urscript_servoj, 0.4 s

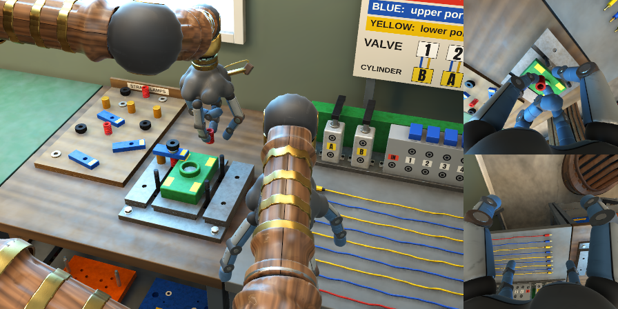R joints 46 67 -90 111 68 -98 -27, 620 -163 222, 0 0 -100, 0 100 0, 195, tips 0 -110 179, 109 0 179, 0 109 179, -109 0 179. L joints -40 88 112 106 -81 -70 72, 637 320 173, 0 0 -100, 76 -65 0, 0, tips 0 45 179, 19 0 184, 0 26 113, -19 0 184. Torso joints 513. Base. Camera 328 -757 952, 25 75 -61, 94 -34 -3
servoj([0.8094, 1.1666, -1.5713, 1.9360, 1.1884, -1.7108, -0.4710]) # right
rq_move(0) # right
set_thumb([0.000, -0.110, 0.179]) # right
set_index([0.109, 0.000, 0.179]) # right
set_middle([0.000, 0.109, 0.179]) # right
set_ring([-0.109, 0.000, 0.179]) # right
servoj([-0.7027, 1.5318, 1.9530, 1.8438, -1.4201, -1.2146, 1.2566]) # left
rq_move(255) # left
set_thumb([0.000, 0.045, 0.179]) # left
set_index([0.019, 0.000, 0.184]) # left
set_middle([0.000, 0.026, 0.113]) # left
set_ring([-0.019, 0.000, 0.184]) # left
set_torso([0.513])
set_base([0.000, 0.000, 0.0000])

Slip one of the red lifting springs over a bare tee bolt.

servoj([0.8098, 1.1654, -1.5733, 1.9360, 1.1859, -1.7092, -0.4712]) # right
servoj([-0.7032, 1.4966, 1.9834, 1.7596, -1.3981, -1.1805, 1.3404]) # left
set_index([0.011, 0.000, 0.180]) # left
set_middle([0.000, 0.026, 0.114]) # left
set_ring([-0.011, 0.000, 0.180]) # left
set_torso([0.515])
set_base([0.000, 0.000, 0.0001])
